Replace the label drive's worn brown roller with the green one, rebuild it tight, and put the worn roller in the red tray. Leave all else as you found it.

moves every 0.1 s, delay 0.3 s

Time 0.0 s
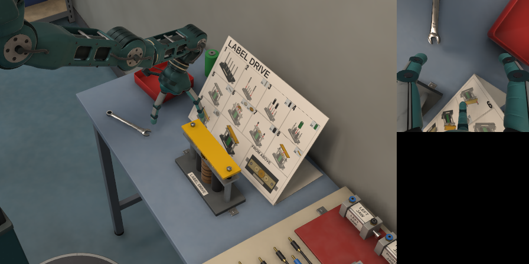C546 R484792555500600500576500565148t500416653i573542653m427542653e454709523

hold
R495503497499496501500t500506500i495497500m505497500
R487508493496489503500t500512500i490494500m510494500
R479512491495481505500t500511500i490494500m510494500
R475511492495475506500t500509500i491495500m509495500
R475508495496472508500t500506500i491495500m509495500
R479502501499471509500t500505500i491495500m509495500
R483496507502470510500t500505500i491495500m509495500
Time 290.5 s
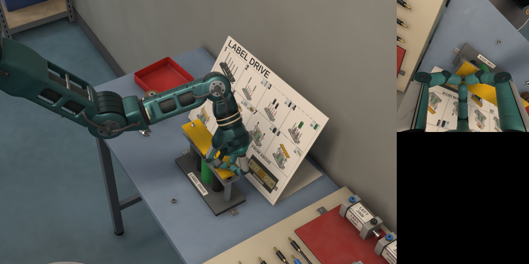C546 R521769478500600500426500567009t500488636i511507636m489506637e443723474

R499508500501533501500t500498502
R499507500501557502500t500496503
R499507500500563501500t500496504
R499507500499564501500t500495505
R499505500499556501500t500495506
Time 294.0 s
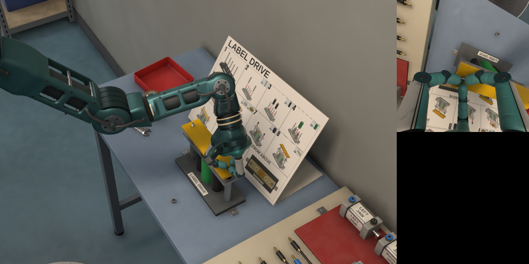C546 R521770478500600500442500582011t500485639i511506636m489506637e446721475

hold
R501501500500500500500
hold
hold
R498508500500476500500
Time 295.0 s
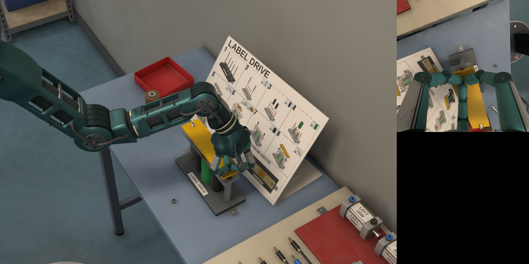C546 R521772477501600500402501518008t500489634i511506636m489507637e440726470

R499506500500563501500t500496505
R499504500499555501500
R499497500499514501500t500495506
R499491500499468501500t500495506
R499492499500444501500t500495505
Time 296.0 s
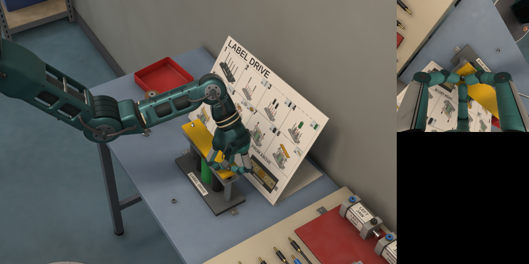C546 R521770477499600500413499549011t500484639i511506636m489506637e441725472

R499506500500557501500t500501499m498501503
R500506500500563501500m497502504
R500506500500564500500m496502505
R500504499499555500500m496502506
R500497499499514501500m495503506
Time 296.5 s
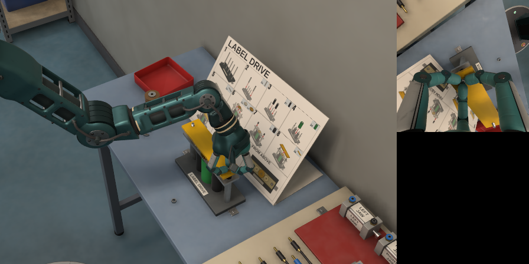C546 R521772477500600501425500566008t500487637i511506636m491505633e445721475

R500490500499469501500m495503507
R499491500499444501500m495503505
R498496499499438500500m499500500
R498507499500438500500m502499497
R499514499500447499500
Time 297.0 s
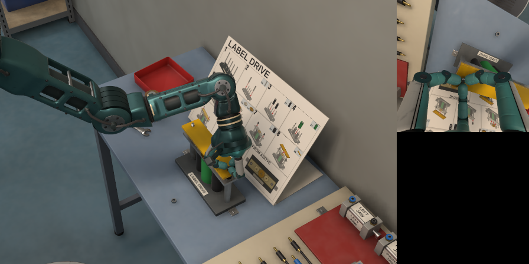C546 R521770478500600501442499582010t500487636i511506636m487507639e446721475

R500512499500488499500m502499498
R499507500501533500500
R499506500501557501500t500497503
R499506500500563501500t500497504
R499505500499564501500t500496505
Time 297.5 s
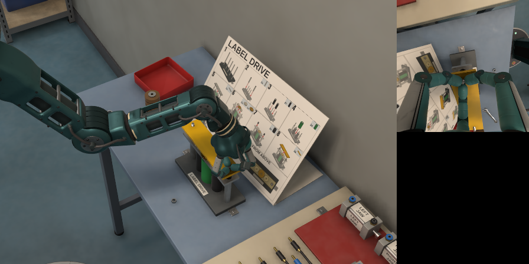C546 R521772477501600500404501529008t500489633i511506636m488507637e440725472

R499504500499555501500t500496506m501499500
R499497500499514501500t500495506
R499491500499469502500t500495506
R499491499499444501500t500495505
R499495499500443500500t500499500
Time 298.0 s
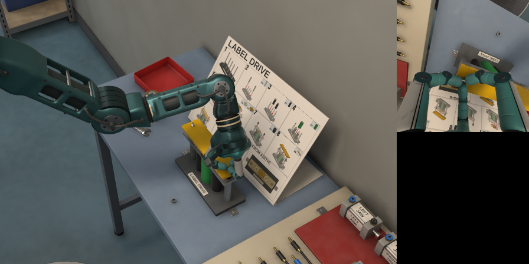C546 R521772477501600500471500596008t500489634i512507636m488507637e451716477

R498498499500463499500t500502498
R500500499500486499500t500503497
hold
R501501500
R500501500500496500500
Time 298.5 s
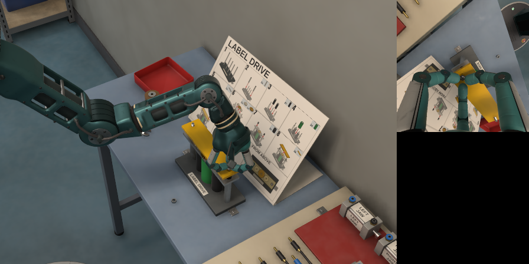C546 R521769477501600500413500549010t500486638i511506636m489506637e442724473

R499508500500475501500
R498514500500461500500
R499511499500491500500
R499507499500533500500
R499506500500557501500i502501503
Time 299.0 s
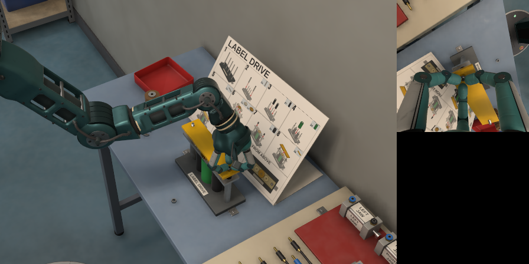C546 R521771477499600500404500528009t500487637i511506636m489506637e440726470

R500506500500562501500
R500506500500563501500i503502505
R499504500499555500500i504502505
R500497500499514500500i504503506
R500491501499468501500i505503506
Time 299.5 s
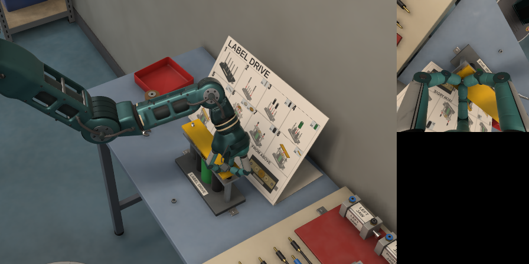C546 R521772477500600501442499581008t500487637i509505633m488507637e449718476

R499491500499444501500i505503505
R498494499499443499500i501501501
R498498498500463499500i498499498
R500500499500485499500
hold
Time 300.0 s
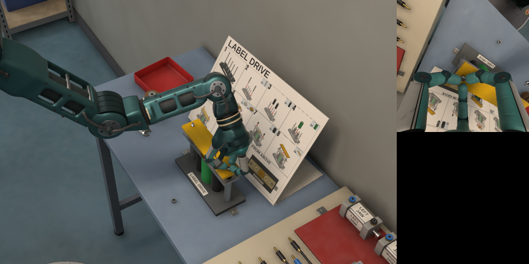C546 R521769478499600500426499567011t500487637i514508639m489506637e443723474

hold
R500500500
Ri500500499
R499499499500494500500t500495500i504502499m495503500
R499500500500482500500t500494500i505503500
